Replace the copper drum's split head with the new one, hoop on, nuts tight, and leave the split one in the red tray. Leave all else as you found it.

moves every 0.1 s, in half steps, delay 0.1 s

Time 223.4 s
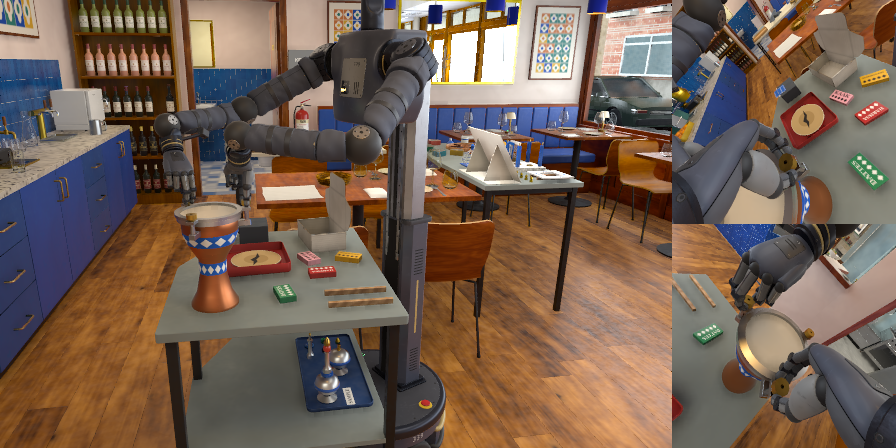C517 R393591605500600500549500413021t515528624i524564625m507565625r490542558l479542552e422537689 L437590597499600500517500401023t517472624i524434625m506435625r490457556l478458551e515545557

Rt501510498i499494499m500495499 L503502500499426499500m500497500
Rt501512497m499494498r499501499l500500499 L503500500500404500500i500499500
L504500502501396501500i500501500e568546509
Rt500510498m500496499 L501498501501394501500e555556531
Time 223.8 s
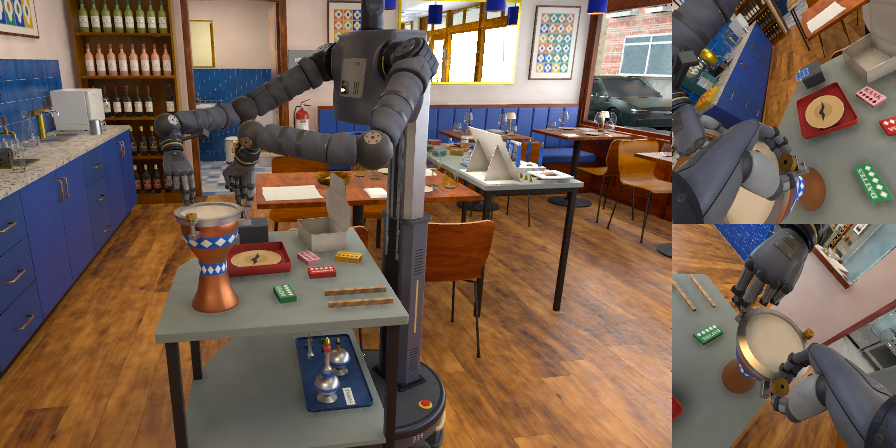C517 R393591605500600500549500413020t515528624i524563625m506564625r490542557l479542552e422537689 L437591597501600499560499420027t515474624i524432624m506432625r490457556l478458551e524549554

Rt500508498i499497499m500498499r500500499 L501500501500392500500t500502500i500500501m500499500r500502502l500501501
Rt500507498 L499500501499390501500i500498500r500503504l501502505
Rt500505499i499498499m500499499r500500501l500500501 L499500501499388501500i500498500r500502506l500501504
Rt500504499r500499502l501499502 L499498501500386500500l500501502
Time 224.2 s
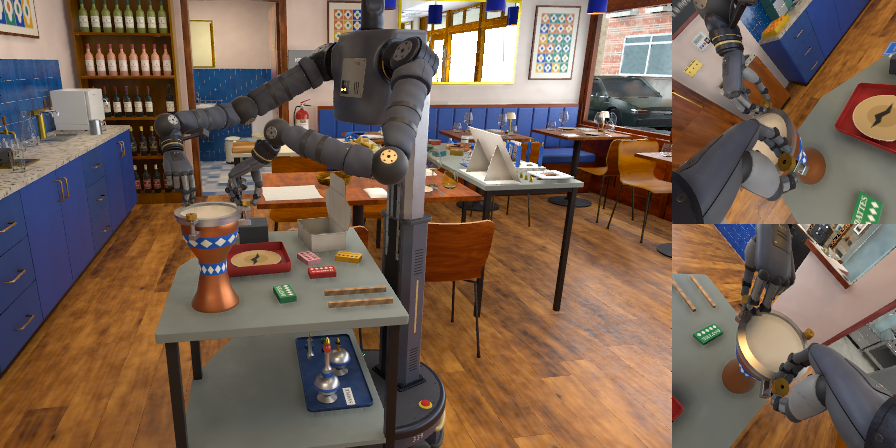C517 R393591605500600500549500413021t515528624i523564625m506564625r490543556l478542551e422537689 L437591597500600500600500497029t515475624i524432625m506431625r490460559l478460554e532563567

Rt500507499i500497499m500498499 L500500503499386499500r500501503l501502503e459542592
Rt501510498i500495499m500496499l501500500 L500502503499386499500i500499501r500500504l501501504
Rt501512497m500495498r500501499l500501499 L501502501499398499500t500496501i500503501m500504501e444516584
Rt501511497i499494498r500501498 L501500501499418499500i500504500l500500502
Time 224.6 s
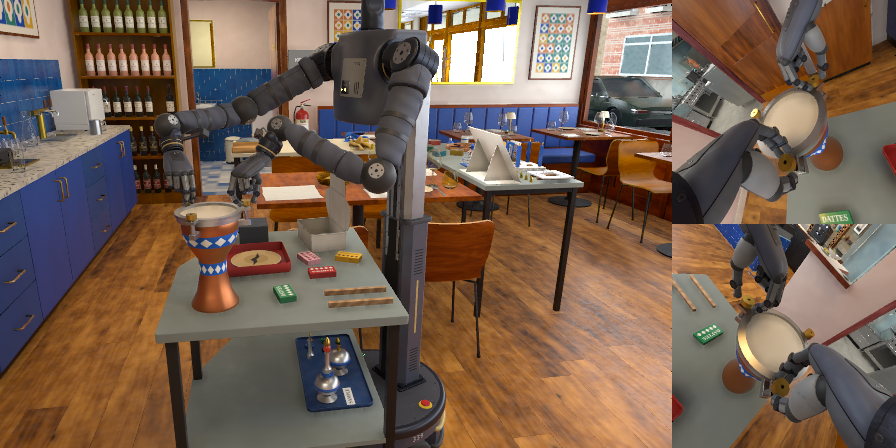C517 R393591605500600500549500413021t515528624i524564625m506564625r490542558l479541553e422537689 L437591598499600501570500571030t515475624i524430625m506431625r490460564l479461558e523570585

Rt500509498i499495499m500496499 L500500500497462497500t500496500i500505500m500504500
Rt500507498m500497499l500500499 L501500501497520497500t500496499i500503499m500502499
Ri499496499 L501500499499568499500t500490497i499505499m500505498r500499498l500499498
Rt500506499 L503500497500596500500t501486496i499507498m500507497r500500497l501500497e551484413
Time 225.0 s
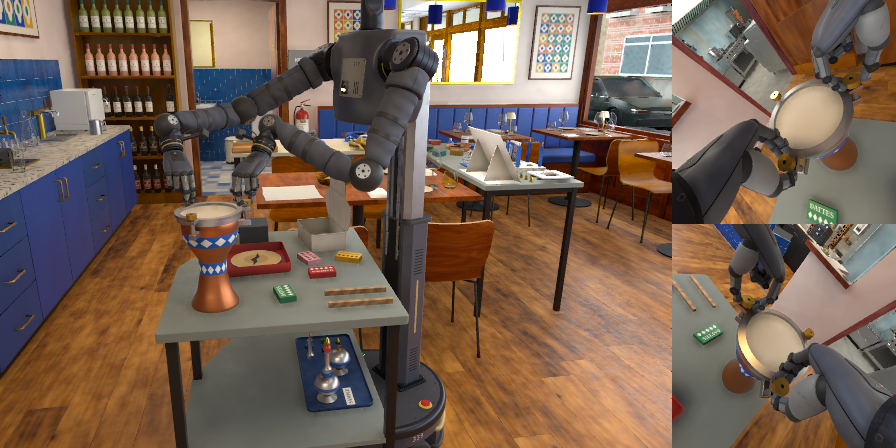C517 R393591606500600500549500413021t515529624i524564625m506564625r490543557l478542551e422537689 L437591598500600500562500579022t516471624i524435625m506433626r490460566l479461559e524570584

Rt500505499l501500501 L501500499500608500500m500507497r500500497l501499497
Rt500506499i499497499r500500501 L501500499500612500500t500485496i499508498m500508497r500500497l501499498
Rm500498499 L500500497501614499500t500486496r500500497l500500498
L500500497501614499500r500500497l500500498
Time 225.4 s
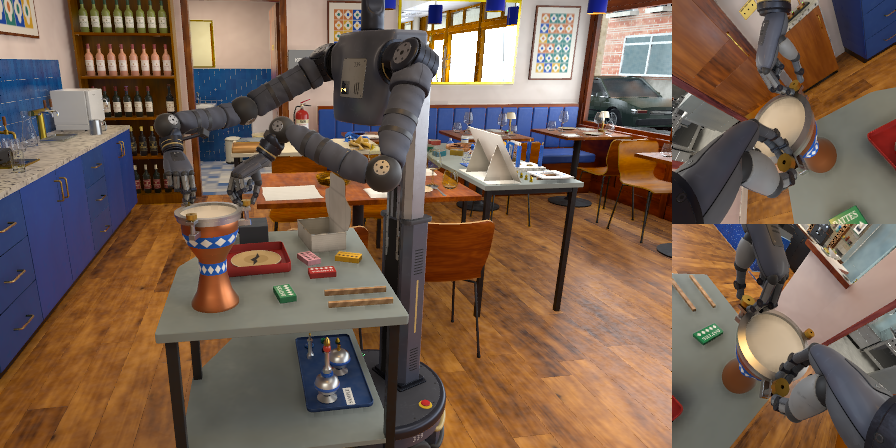C517 R393591605500600500549500413021t515528624i523564625m506564625r490543557l478541552e422537689 L437591598500600499598500522020t516470624i524436625m506434625r490460562l479460556e531565569

L500500497500612500500t500488496i499506498m500507498r500500497l500500498
Rt501507498 L499500499501608501500t500489497m500506498r500499497l500499498
Rt501508498i500496499m500497499 L497500497503608500500t499491498i500504499m500505499l500499498
Rr500500499 L497500497501608499500r500499498l500499498
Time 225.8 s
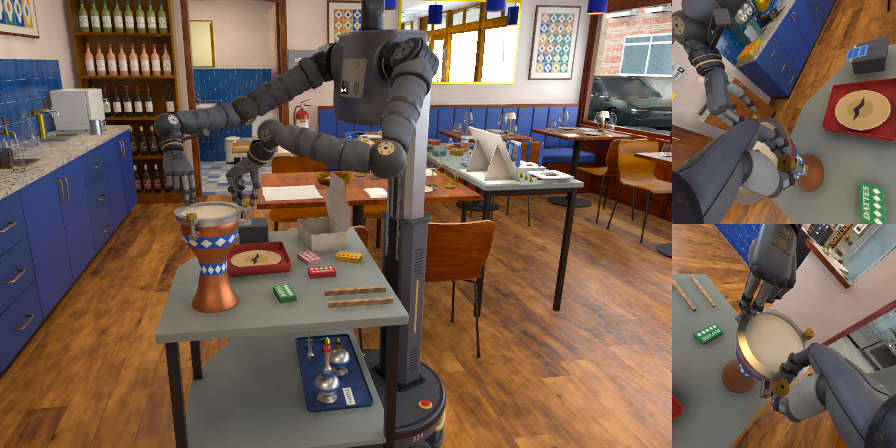C517 R393591605500600500549500413021t515528624i523564625m506564625r490543557l479542552e422537689 L437591597500600499577499436020t516471624i524436625m506435625r490459558l479460553e527550554

Rt501510498i499495499m500496499l500500499 L496500498501600499500t500495499i500502500m500502500r500500499l500500499
L497500500501584499500t500499500i499501500m500501500r500501501l500501501
L497500500501548501500t500501500i499499500m500499500
Rt500508498m500497499r500501499 L499500501501494501500t499502500i499498500m500497500r500500501
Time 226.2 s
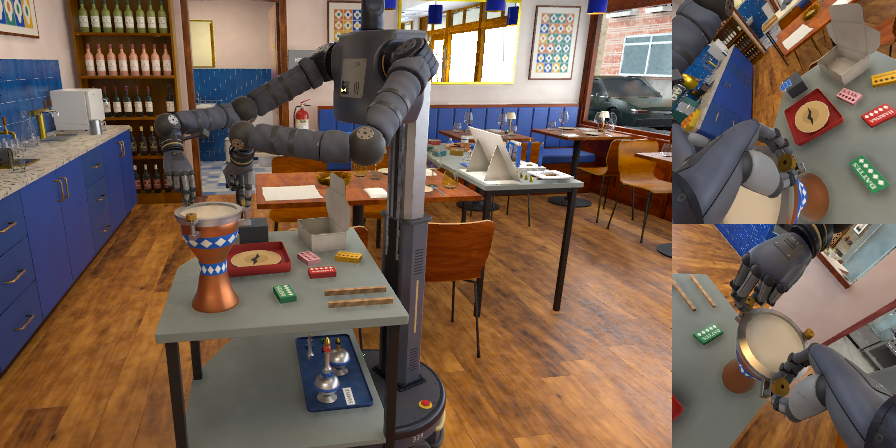C517 R393591605500600500549500413021t515528624i523564625m506564625r490543557l478541551e422537689 L437591597500600500521500402022t517472625i524435625m507434626r490460558l478460552e515545556

Rt500506499i500496499m501498500 L500500500500444500500t499503499i500497499m500496499
Rt500504499i500497499r500500501l500500501 L501500499500412500500
Rt500503499i500498499m500499499r500499502l501499502 L501500501500398500500i500498500e569540502
Rt500503499i499499499m500499499r500498503l501499503 L503498503501394501500r500500501l500500501e561554525
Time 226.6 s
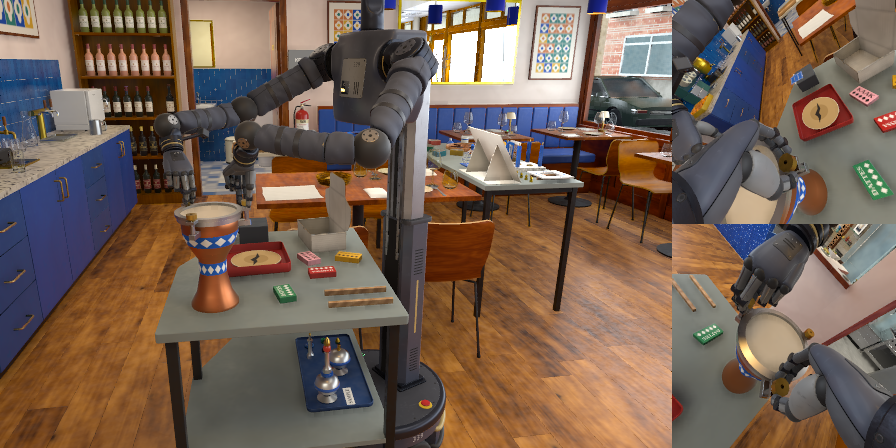C517 R393591605500600500549500413021t515528625i524564625m507564626r490543557l478541552e422537689 L437591597500600499561499421029t516475624i524433625m507431625r491460558l478460553e526550554

Rr500499503l501499503 L503498503501392501500r500500503l500500503
Rt500507499i499498500m500498500r500499503 L500500503500390500500i500499500r500500504
Rt500511498i499495499m500495499r500500501 L499500501500388500500t499501500r500500504l500500503
Rt501516495i499492498m500492497r500501498l500501498 L499500501500388500500t499501501m500500501r500500504
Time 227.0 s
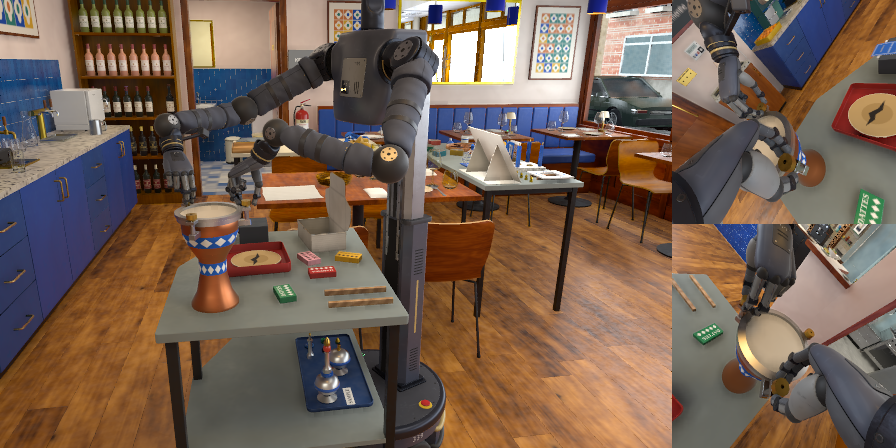C517 R393591605500600500549500413022t515528624i523564625m506565625r490541561l479540555e422537689 L437591597500600500599500489030t516475624i523431625m507430625r491460562l478460556e533562565

Rt501514496i499493498m500494498 L500500500500386500500r500500502l500500502
Rt500510497i500495498m500496498r500501497 L500502503499386499500r500500502l501501503e450536594
Rt500508498i500496499m500497499r499501497l500501498 L500502503499392499500t500495500i500504500m500505500
Rt500507498 L500500503499410499500t500494500
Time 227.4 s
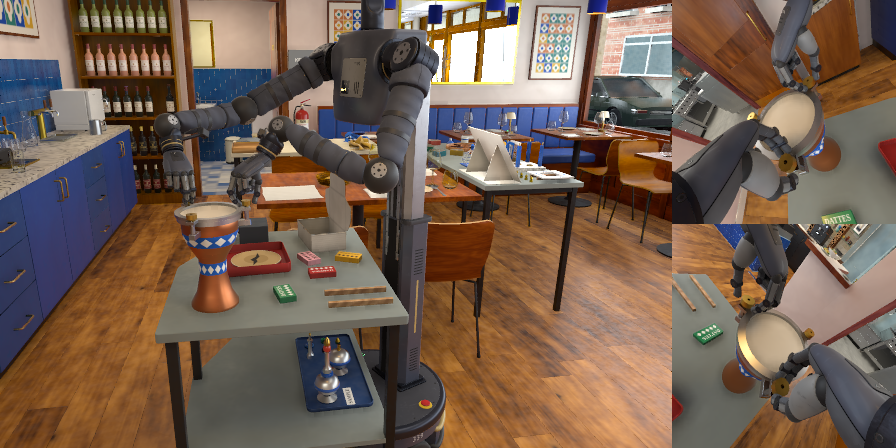C517 R393591605500600500549500413020t515528624i524564625m507564625r490543558l479541553e422537689 L437591597499600501575500566031t515476625i523431625m507430626r491460565l479461559e524570584

Rt500508498 L501500501500442497500e461500549
L501502501499498496500t500495499i500501500m500503499
L503502500497548497500t501487496i499505499m499508497r499500498l500500498
L503502497499586499500t502480493i499509497m499511495r500500497
